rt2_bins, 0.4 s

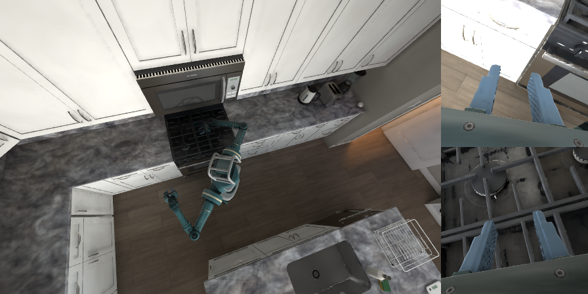R 474 -374 151, 59 46 -67, 62 -79 0, 44. L 440 311 184, 63 -43 -64, -56 -83 0, 34. Base. Camera 4 344 1722, 11 -38 -92, -91 -42 6

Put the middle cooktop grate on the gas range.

0 124 136 133 128 127 126 153 128 128 128 128 128 128 176 128 128 128
